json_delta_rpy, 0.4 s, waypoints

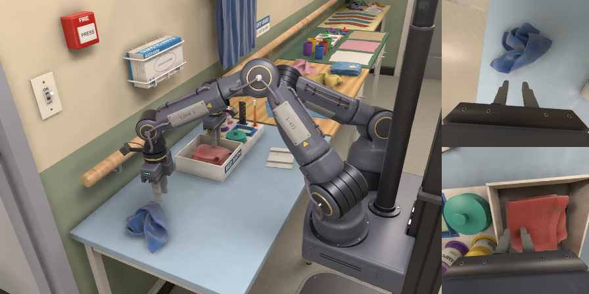R 634 -104 77, 0 0 -100, -11 99 0, 22. L 532 342 151, -1 0 -100, 27 -96 0, 28. Base. Camera -128 1002 830, 48 -72 -50, -84 -53 -4

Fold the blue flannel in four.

{"right": {"position": {"x": -21.3, "y": 4.9, "z": 85.5}, "rotation": {"roll": 0.2, "pitch": -0.1, "yaw": 12.9}, "grip": 0.22}, "left": {"position": {"x": -0.1, "y": 0.2, "z": 0.0}}}
